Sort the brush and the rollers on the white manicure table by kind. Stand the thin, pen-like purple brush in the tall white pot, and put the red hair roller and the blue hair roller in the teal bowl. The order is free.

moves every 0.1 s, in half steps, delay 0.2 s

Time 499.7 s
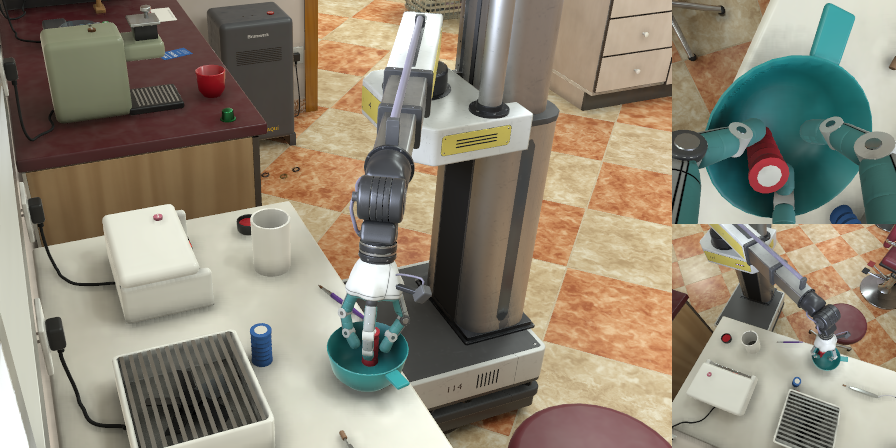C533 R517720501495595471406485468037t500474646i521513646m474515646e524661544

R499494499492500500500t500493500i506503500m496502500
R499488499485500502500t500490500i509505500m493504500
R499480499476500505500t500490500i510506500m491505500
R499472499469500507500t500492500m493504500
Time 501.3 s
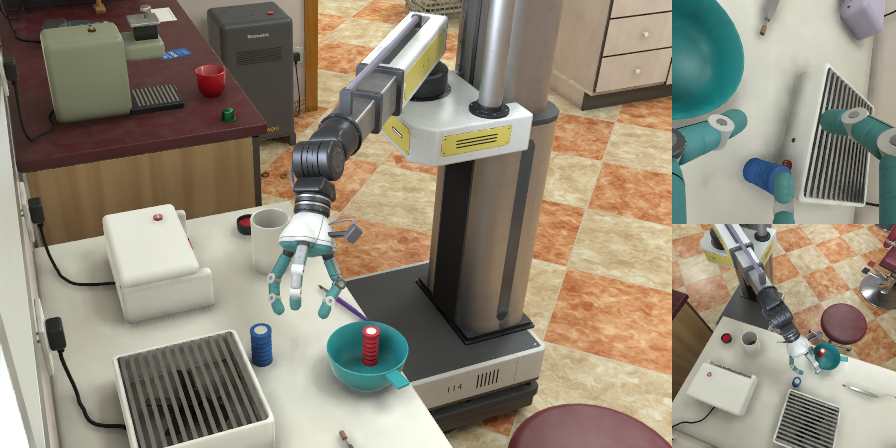C533 R484702506489567426409463480065t500459646i535520646m465520647e499661575

R457500509
R471498506
R485498502500500500500
hold
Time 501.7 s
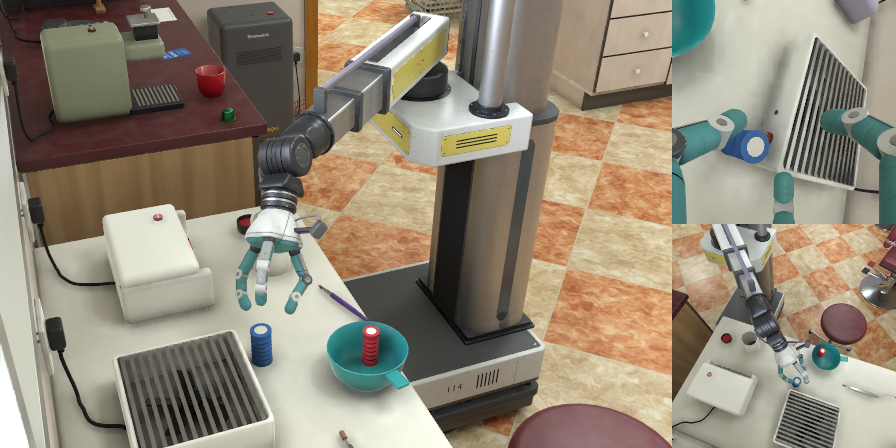C533 R473702508490567426410463479065t500459646i535520646m465520647e490661576

hold
hold
R500506500e500508500
R500520500e500522500
R500538500e500536500
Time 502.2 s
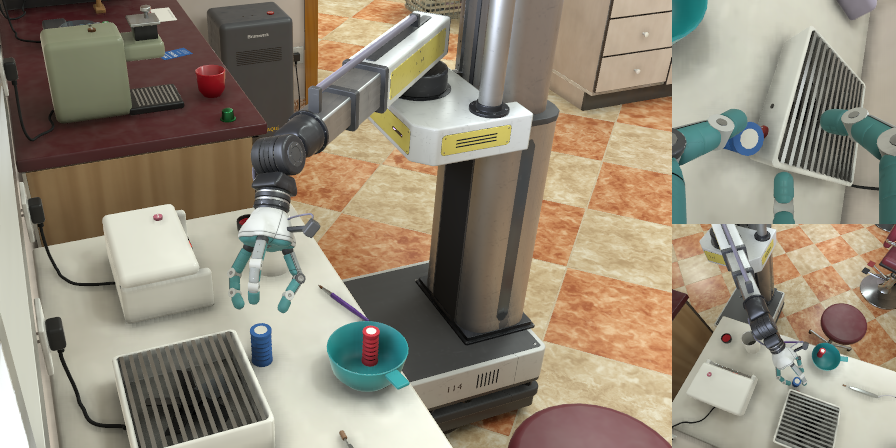C533 R472702508490567426410463479065t500459646i535520646m465520647e490661576

R500552500e500544497
R500558500e500546494
R500558500e498546496
R501554501e499544499
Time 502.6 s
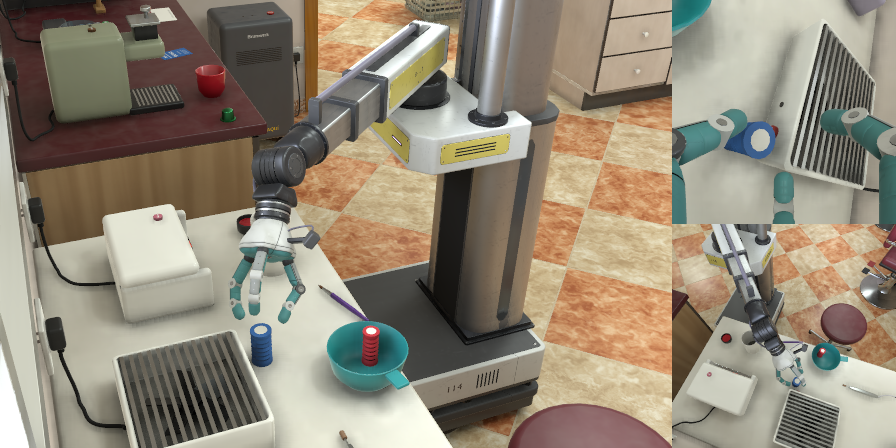C533 R471711508490568427410463479065t500459646i535520646m465520647e490670575

R501546501e500544503
R500534500e500540506
hold
hold
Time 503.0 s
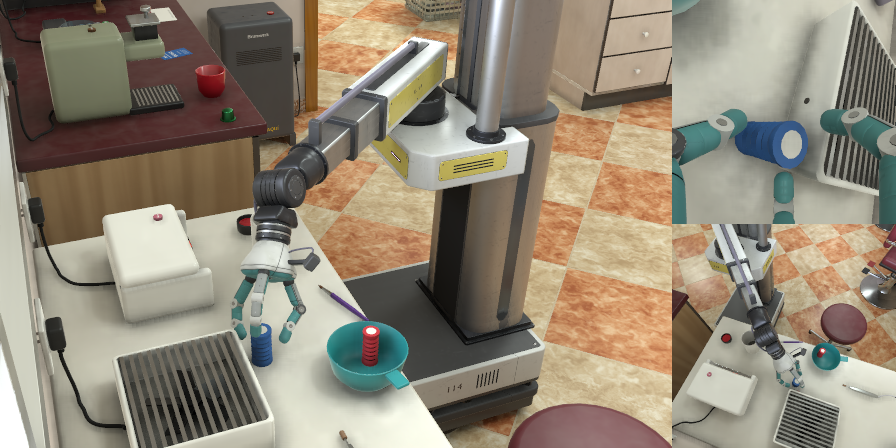C533 R472720508490567427410463479065t500459646i535520646m465520647e490680576

hold
hold
hold
Rt500501500i499499500m502499500
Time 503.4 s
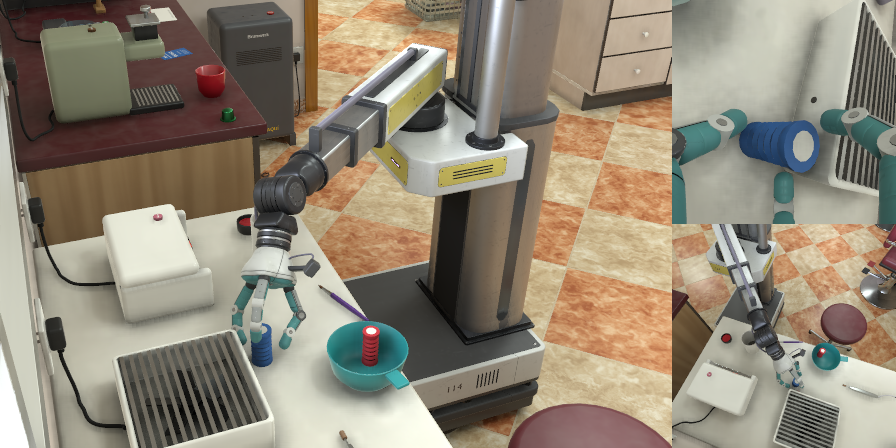C533 R472722508490567426410463479065t500459646i535520646m465520647e490680576

Rt500504500i496498500m504498500
Rm504498500
Rt500504500i496498500m504498500
Rt500504500i496498500m504498500
Rt500504500i496498500m504498500
Rt500504500i496498500m504498500
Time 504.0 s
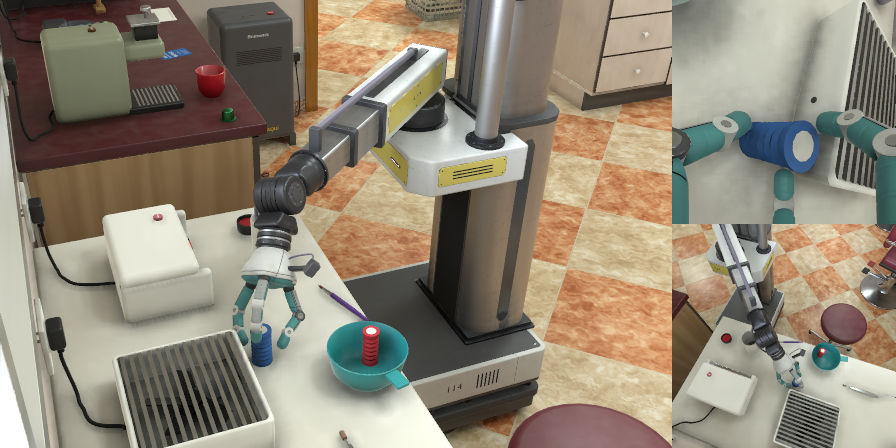C533 R472722508490567426410463479056t500464646i531518646m469518647e490680576

Rt500504500i497498500m504498500
Rt500504500i497498500m504498500
Rt500504500i497498500m504497500
Rt500504500i497498500m504497500
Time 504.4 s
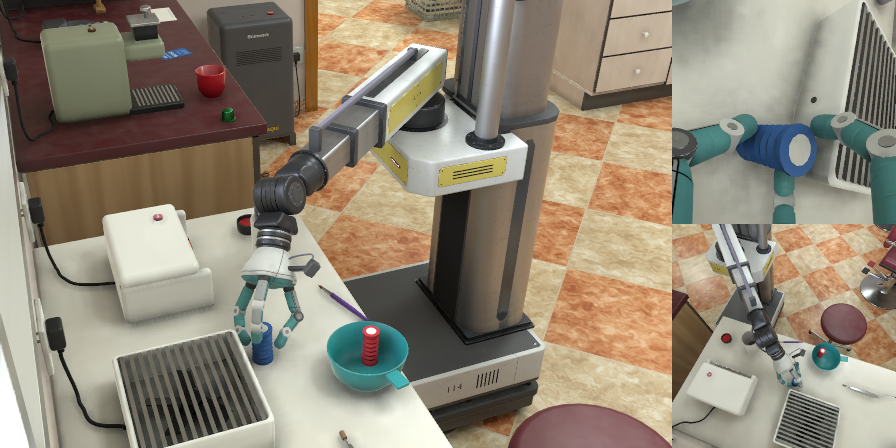C533 R472722508490567426410463479046t500469646i527516646m474515647e490680576

Rt500504500i497498500m504497500
Rt500499500i496498500m499500500
Rt500502499i497498499m504498498
Rt500506498i494496497m508495496
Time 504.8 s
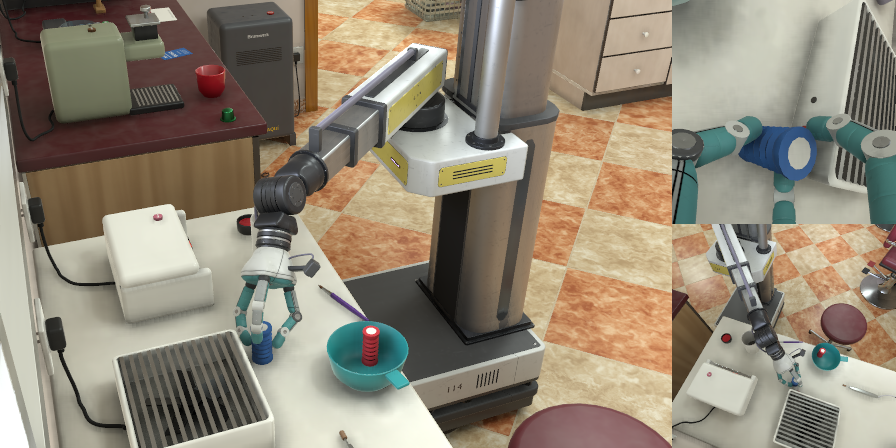C533 R472722508490567426410463479040t500472647i524514647m477514647e490680576

Rt500510497i491495496m512493495
Rm510492496
Ri495497498
Rm507490496
